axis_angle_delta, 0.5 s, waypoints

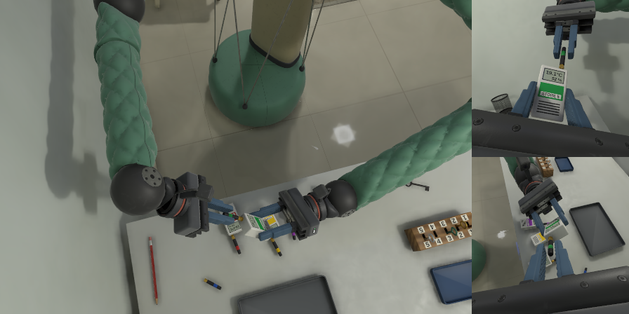R 776 479 243, -38 59 -71, 67 71 23, 16. L 743 544 187, 85 -51 14, -40 -80 -44, 44. Camera 845 559 923, -25 -21 -95, -65 76 0

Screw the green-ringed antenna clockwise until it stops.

right position: -0.1 0.1 0.0; rotation: 0.38 -0.58 0.72 62.2
left position: 0.0 0.0 0.0; gripper: 3.4
